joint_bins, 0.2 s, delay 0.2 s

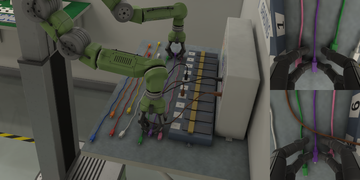R joints 4 -27 57 56 32 -104 28, 421 -221 16, 0 0 -100, 100 0 0, 22, tips 19 -19 146, 18 19 147, -18 11 145, -18 -10 144. L joints 32 -2 29 64 35 -110 9, 427 415 16, 0 1 -100, -100 -9 0, 23, tips 18 20 147, 18 -19 147, -18 -12 146, -18 10 145. Torso joints 838. Base. Camera 566 -1161 816, -19 81 -55, 97 24 2

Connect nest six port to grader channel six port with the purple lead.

127 120 141 133 135 114 136 45 128 128 128 128 128 128 128 128 128 128 128 128 127 121 140 134 137 111 138 46 128 128 128 128 128 128 128 128 128 128 128 128 128 128 128 128
